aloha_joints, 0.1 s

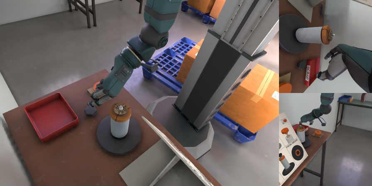R joints -3 72 103 -50 -56, 635 9 923, 49 -47 -73, 72 70 2, 35, tips 15 12 124, 15 81 125, 7 43 73. Torso joints 881. Camera 749 328 1329, -43 -49 -76, -83 55 12
[-0.049, 1.256, 1.802, -0.879, -0.975, 0.37, 0.015, 0.012, 0.124, 0.015, 0.081, 0.125, 0.007, 0.043, 0.073, 0.881]

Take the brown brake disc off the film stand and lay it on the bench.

[-0.112, 1.150, 1.928, -0.919, -1.013, 0.37, 0.015, 0.012, 0.124, 0.015, 0.081, 0.125, 0.007, 0.043, 0.074, 0.881]
